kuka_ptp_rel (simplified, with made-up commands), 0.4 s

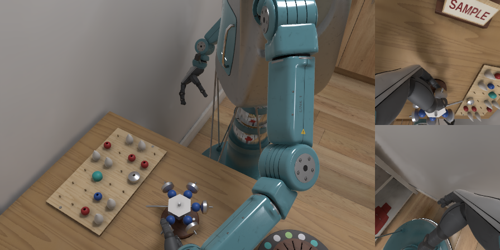R joints -19 26 -16 72 82 -28 3, 195 -227 562, -16 77 -61, 78 -28 -56, 96, tips 15 -12 123, 21 106 124, 4 106 125. L joints 6 47 26 61 79 -105 77, 344 492 836, 29 -94 -20, 18 -15 97, 14, tips 15 -26 124, 15 -67 125, 7 -45 64. Torso joints 317. Base. Camera 333 858 1598, -7 -67 -74, -99 10 0

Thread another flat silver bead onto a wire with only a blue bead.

R: PTP_REL {A1 0.10, A2 -0.08, A3 0.01, A4 -0.23, A5 0.12, A6 -0.03, A7 -0.21}
L: PTP_REL {A1 0.12, A2 1.17, A3 -1.93, A4 -1.06, A5 1.71, A6 1.13, A7 -0.29}
L: GRIP(15.6)
L: SET_thumb({thumb_x -1.0, thumb_y 12.3, thumb_z 2.8})
L: SET_index({index_x -1.2, index_y -12.5, index_z 2.8})
L: SET_middle({middle_x 0.0, middle_y 0.0, middle_z 0.9})
